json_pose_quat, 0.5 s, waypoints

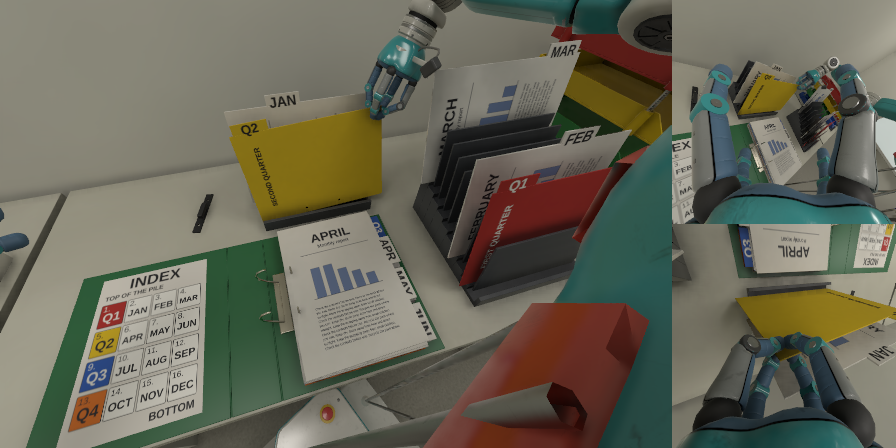R 459 -426 942, 8 46 -89, 94 27 22, 0, tips 0 -6 121, 7 0 122, 0 7 122, -6 0 123. L 451 90 1074, 31 -93 -18, 6 -17 98, 126, tips 0 73 123, 73 0 123, 0 -73 123, -73 0 123. Base. Head -40 52. Camera 134 -48 1214, 47 -40 -79, -64 -77 0
{"right": {"position": [0.459, -0.426, 0.942], "rotation": [0.105, -0.566, -0.789, -0.215], "gripper": 0.000, "thumb": [0.000, -0.006, 0.121], "index": [0.007, 0.000, 0.122], "middle": [0.000, 0.007, 0.122], "ring": [-0.006, 0.000, 0.123]}, "left": {"position": [0.451, 0.090, 1.074], "rotation": [0.632, 0.759, 0.123, 0.100], "gripper": 0.126, "thumb": [0.000, 0.073, 0.123], "index": [0.073, 0.000, 0.123], "middle": [0.000, -0.073, 0.123], "ring": [-0.073, 0.000, 0.123]}, "base": [0.000, 0.000, 0.000], "head": [-0.698, 0.906]}

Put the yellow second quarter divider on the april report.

{"right": {"position": [0.449, -0.413, 1.058], "rotation": [0.078, -0.570, -0.762, -0.297], "thumb": [0.000, 0.019, 0.100], "index": [-0.031, 0.000, 0.081], "middle": [0.000, -0.029, 0.083], "ring": [0.033, 0.000, 0.080]}, "left": {"position": [0.450, 0.090, 1.075]}}
